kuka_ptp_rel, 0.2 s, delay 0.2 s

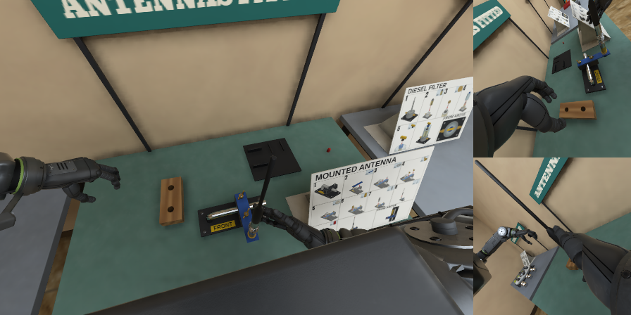R joints 31 87 -112 142 44 39 64, 172 -103 287, -20 98 -1, 98 20 0, 25, tips 47 87 62, 22 120 83, 4 129 85, -15 122 81, -33 100 75. L joints 60 89 -62 134 99 -53 -18, 367 238 322, 0 0 -100, -50 87 0, 40, tips 13 -12 105, 20 -65 105, 6 -66 105, -8 -34 56, -18 -33 50. Torso joints 910. Base. Head -14 55. Camera 120 -17 709, 56 -14 -82, -24 -97 0

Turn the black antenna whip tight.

R: PTP_REL {A1 -0.07, A2 0.14, A3 0.06, A4 0.13, A5 -0.05, A6 -0.01, A7 0.00}
R: GRIP(23.9)
L: PTP_REL {A1 0.01, A2 0.11, A3 0.01, A4 0.18, A5 -0.03, A6 0.04, A7 0.09}
